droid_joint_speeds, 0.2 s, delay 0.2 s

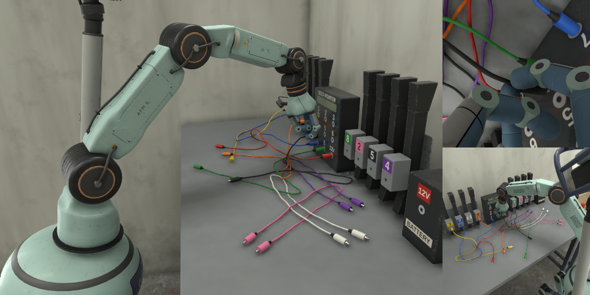R joints -25 28 69 -13 60 31, 580 235 88, 24 -1 -97, 97 -1 24, 14, tips 0 28 102, 8 -1 134, -9 -1 135. Torso joints 140. Base. Camera 199 -788 447, 9 94 -33, 99 -12 -6

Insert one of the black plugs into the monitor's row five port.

[0.00, 0.02, -0.03, -0.06, -0.05, 0.04, 0.89, 0.000, 0.000, 0.000, 0.000, 0.000, 0.000, 0.000, 0.000, 0.000, 0.000, 0.000, 0.000, 0.00]
